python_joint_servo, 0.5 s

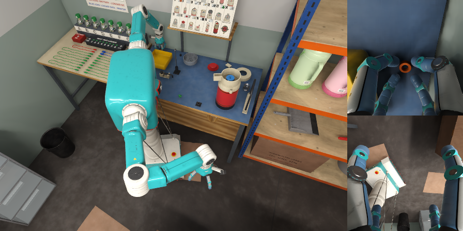R joints 18 105 -20 115 -79 81 8, 337 -495 979, 0 -2 -100, -96 -30 0, 126, tips 0 -72 123, 72 0 123, 0 73 123, -73 0 123. L joints 10 106 -77 77 -38 36 59, 145 745 778, 0 0 -100, -34 94 0, 29, tips 0 22 123, 21 0 123, 0 -21 123, -22 0 123. Torso joints 432. Base. Camera 234 -848 2019, -2 57 -82, 100 -7 -6
right.servo_j([0.312, 1.827, -0.341, 2.006, -1.377, 1.417, 0.133])
right.gripper.move(0.126)
right.move_thumb(0.000, -0.072, 0.123)
right.move_index(0.072, 0.000, 0.123)
right.move_middle(0.000, 0.073, 0.123)
right.move_ring(-0.073, 0.000, 0.123)
left.servo_j([0.181, 1.843, -1.345, 1.349, -0.662, 0.624, 1.027])
left.gripper.move(0.029)
left.move_thumb(0.000, 0.022, 0.123)
left.move_index(0.021, 0.000, 0.123)
left.move_middle(0.000, -0.021, 0.123)
left.move_ring(-0.022, 0.000, 0.123)
torso.move(0.432)
base.move(0.000, 0.000, 0.000)

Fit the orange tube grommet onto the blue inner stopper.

right.move_thumb(0.000, -0.072, 0.124)
right.move_index(0.073, 0.000, 0.123)
right.move_middle(0.000, 0.073, 0.124)
left.servo_j([0.181, 1.822, -1.347, 1.335, -0.670, 0.617, 1.032])
left.move_middle(0.000, -0.021, 0.122)
